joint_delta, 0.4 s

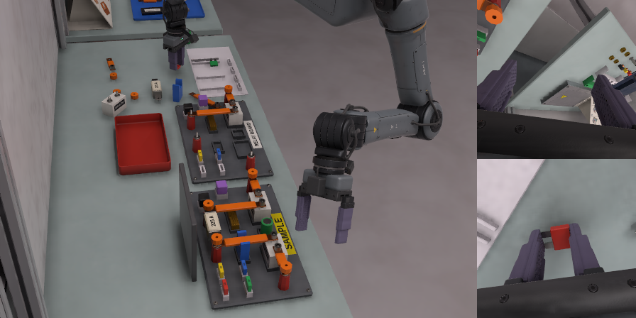R joints 53 86 -117 91 -26 -3 152, 197 -588 37, 0 0 -100, 86 52 0, 33. L joints -18 15 20 126 17 -89 -16, 363 505 237, 31 41 -86, -26 90 34, 94. Torso joints 627. Base. Camera 970 1166 1098, -41 -68 -61, -87 49 5

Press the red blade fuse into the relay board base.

R497498503483500513529490 B500500500
